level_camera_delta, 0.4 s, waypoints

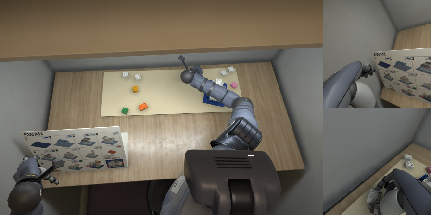R 200 1070 671, -19 90 39, 89 0 45, 14, tips 15 27 124, 16 67 125, 7 44 63, -10 42 56, -22 42 51. L -402 758 59, 0 100 0, 74 0 -68, 96, tips 15 12 123, 21 -106 124, 4 -106 125, -13 -107 122, -28 -104 102. Camera 1098, 2 93 37, 100 -2 0

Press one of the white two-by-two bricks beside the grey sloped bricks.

R517364489500448501486t502520494i503480494m500500500r500499501l500500500 L500500500
